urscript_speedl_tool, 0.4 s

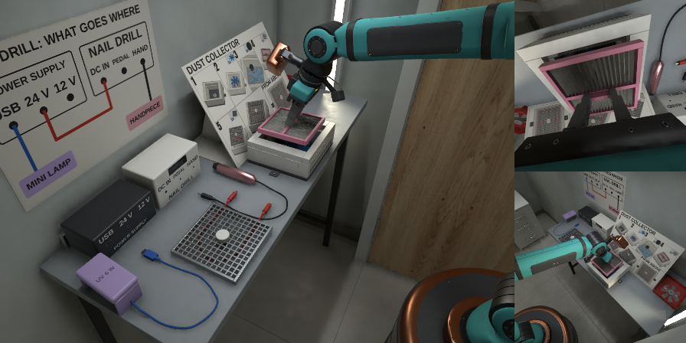R 92 499 853, -28 95 15, -48 -1 -88, 35. Camera 621, -1 63 78, 100 1 0

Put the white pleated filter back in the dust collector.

speedl(in_tool([0.005, -0.008, 0.011, 0.00, 0.00, 0.00]), a=5)
rq_move(254)
